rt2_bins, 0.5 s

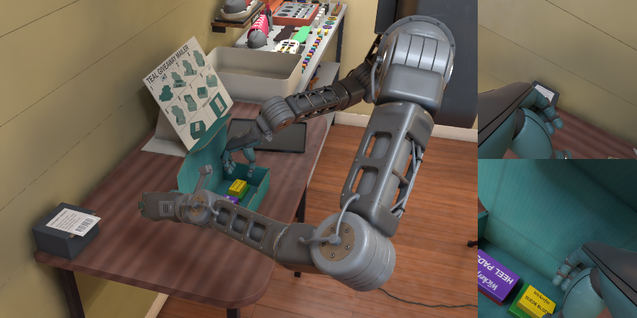R 454 -63 921, 0 1 -100, 100 -6 0, 43, tips 15 18 125, 21 75 125, 4 76 125, -12 76 122. L 552 223 1013, 36 -79 -50, -91 -42 0, 31, tips 15 -24 124, 21 -70 125, 4 -70 125, -12 -70 122. Base. Camera 71 1099 1741, 26 -80 -54, -95 -30 -2

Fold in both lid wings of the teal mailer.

0 117 88 160 165 118 110 175 128 134 128 128 123 128 128 122 128 128 123 128 128 128 128 128 128 128 173 128 128 128 128 128 128 128 128 128 128 128 128 128 128 128
